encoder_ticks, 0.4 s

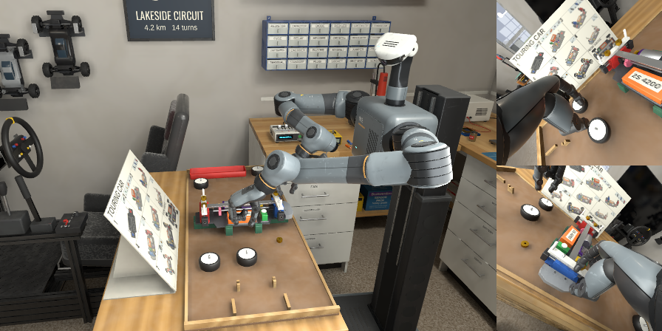R joints 78 45 -85 139 42 -95 110, 414 29 117, 0 0 -100, 100 2 0, 13, tips 17 25 124, 25 65 124, 6 44 75, -13 40 66. L joints 80 89 -90 123 60 -46 60, 586 248 137, 0 0 -100, -99 14 0, 14, tips 17 -25 124, 25 -68 125, 6 -44 75, -13 -40 67. Torso joints 653. Base. Camera 670 1166 737, -10 -91 -41, -99 10 1
2933,2560,1087,3629,2528,972,3299,13,17,25,124,25,65,124,6,44,75,-13,40,66,2956,3061,1026,3449,2728,1523,2728,14,17,-25,124,25,-68,125,6,-44,75,-13,-40,67,653,0,0,2048

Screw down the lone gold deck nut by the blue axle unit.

2935,2552,1091,3604,2530,983,3286,17,17,25,124,26,74,126,6,44,74,-13,40,67,2956,3060,1026,3449,2728,1522,2729,15,17,-25,124,25,-67,125,6,-44,75,-13,-40,66,653,0,0,2048
